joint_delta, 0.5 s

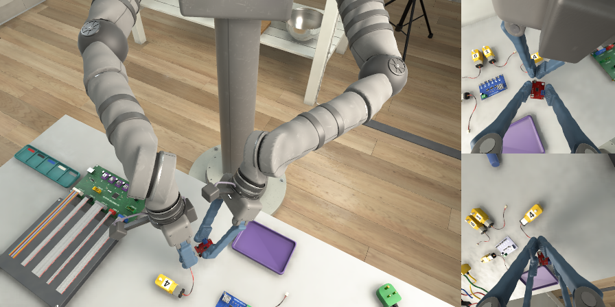R joints 76 5 -81 42 -128 84 65, 729 -34 51, 19 16 -97, -78 -58 -24, 0. L joints 62 23 -73 78 -137 59 -21, 694 0 51, 45 -45 -77, -82 -55 -16, 29. Camera 957 89 724, -61 -8 -79, -11 99 -1

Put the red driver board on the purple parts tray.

R500500499505499501505513 L500501500501500500501472
